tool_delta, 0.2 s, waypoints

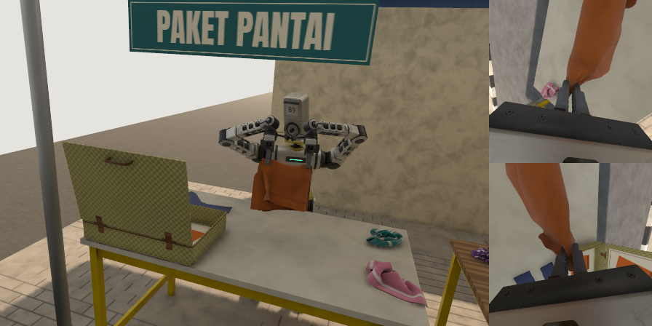R 139 458 1589, -7 85 -53, -13 -53 -84, 9. L 331 457 1556, -7 84 -54, 13 54 83, 7. Base. Camera 808, 2 28 96, 100 -6 0

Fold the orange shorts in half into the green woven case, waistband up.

R525515486489502498496 L476490483510498497499 B500500500
